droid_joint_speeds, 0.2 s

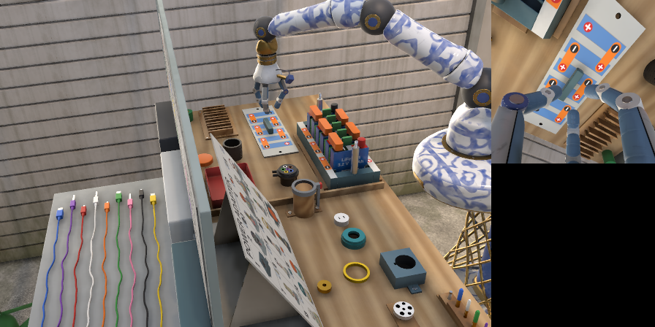R joints 33 54 -2 54 2 73 -41, 564 -343 98, -1 1 -100, 100 10 -1, 35, tips 0 -26 147, 23 13 147, -22 13 146. Torso joints 532. Base. Camera 857 1107 838, -12 -83 -54, -98 17 -5

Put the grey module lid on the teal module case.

[0.03, 0.21, -0.04, -0.34, 0.05, 0.13, 0.19, 0.75, 0.000, 0.000, 0.000, 0.000, 0.000, 0.000, 0.000, 0.000, 0.000, 0.000, 0.000, 0.000, 0.00]
